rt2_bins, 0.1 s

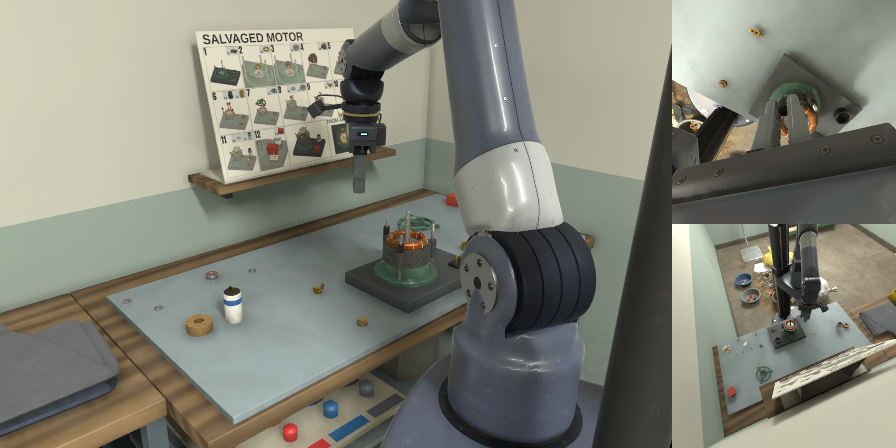R 423 -312 218, 1 1 -100, 51 -86 0, 11. Base. Camera -30 577 514, 46 -82 -35, -87 -49 0

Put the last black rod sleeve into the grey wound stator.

0 113 118 126 128 128 128 254 128 128 128
